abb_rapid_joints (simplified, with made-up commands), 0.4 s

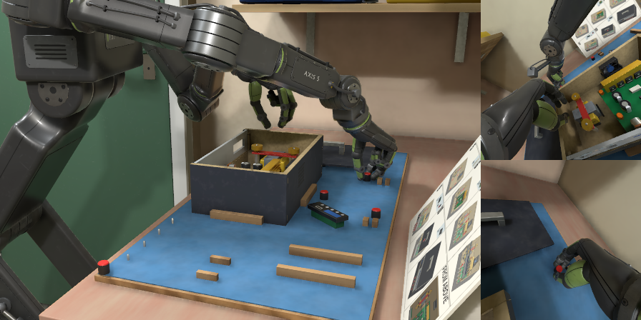R joints 78 6 -107 50 87 -30 23, 624 37 29, -9 15 -99, 88 48 -1, 9, tips 14 34 125, 24 57 126, 6 59 125, -10 40 60, -21 40 54. L joints 26 15 -46 129 0 -99 41, 422 39 137, 17 -3 -98, -97 17 -18, 18, tips 15 -31 124, 24 -63 126, 6 -63 125, -10 -40 66, -22 -39 59. Torso joints 426. Base. Camera 532 -1081 390, -16 94 -29, 99 16 -1
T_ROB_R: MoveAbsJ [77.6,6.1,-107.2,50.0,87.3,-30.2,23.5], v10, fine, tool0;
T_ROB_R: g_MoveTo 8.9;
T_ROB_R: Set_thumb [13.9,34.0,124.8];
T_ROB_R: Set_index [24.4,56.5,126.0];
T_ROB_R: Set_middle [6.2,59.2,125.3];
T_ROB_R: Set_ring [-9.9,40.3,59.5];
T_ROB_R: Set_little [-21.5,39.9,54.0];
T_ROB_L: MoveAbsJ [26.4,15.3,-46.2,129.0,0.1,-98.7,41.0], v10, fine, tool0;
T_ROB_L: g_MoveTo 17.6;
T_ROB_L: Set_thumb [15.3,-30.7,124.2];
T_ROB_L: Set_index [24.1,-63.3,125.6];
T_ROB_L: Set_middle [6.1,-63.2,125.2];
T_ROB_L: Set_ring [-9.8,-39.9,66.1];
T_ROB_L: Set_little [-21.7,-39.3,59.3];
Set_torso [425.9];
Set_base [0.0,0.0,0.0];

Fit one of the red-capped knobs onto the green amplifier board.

T_ROB_R: MoveAbsJ [81.3,10.8,-104.5,59.2,89.4,-34.1,18.2], v150, fine, tool0;
T_ROB_R: g_MoveTo 0.0;
T_ROB_R: Set_thumb [15.8,42.0,122.7];
T_ROB_R: Set_index [22.6,50.7,124.2];
T_ROB_R: Set_middle [6.0,56.2,124.3];
T_ROB_R: Set_ring [-10.0,41.4,58.4];
T_ROB_R: Set_little [-21.2,40.3,53.2];
T_ROB_L: MoveAbsJ [27.1,15.0,-45.7,129.7,0.7,-99.9,40.6], v20, fine, tool0;
T_ROB_L: Set_thumb [15.3,-30.4,124.2];
T_ROB_L: Set_index [24.1,-63.2,125.6];
T_ROB_L: Set_middle [6.1,-63.3,125.2];
T_ROB_L: Set_ring [-9.9,-39.9,66.2];
T_ROB_L: Set_little [-21.2,-39.1,59.5];
